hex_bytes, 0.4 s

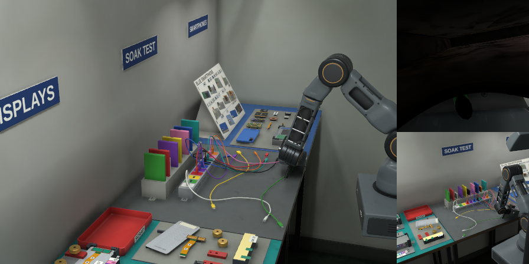R 373 779 1850, 25 48 84, -96 0 29, 13. Base. Camera 802, 0 34 94, 100 0 0

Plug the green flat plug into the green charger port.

72594A6C08739679CDFF2800800800
